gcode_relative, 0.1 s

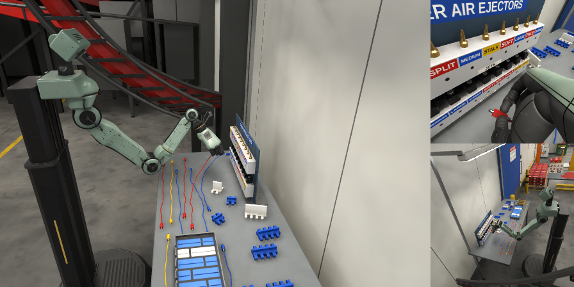R 706 72 150, 30 29 -91, 39 -91 -16, 0, tips 23 42 128, 25 68 131, 8 54 77, -14 51 69. Base. Camera 387 -1327 885, 19 88 -43, 98 -21 1

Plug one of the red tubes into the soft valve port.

G91 G1 X3.0 Y-12.3 Z-18.3 A0.4 B1.3 C-6.1 S0.3
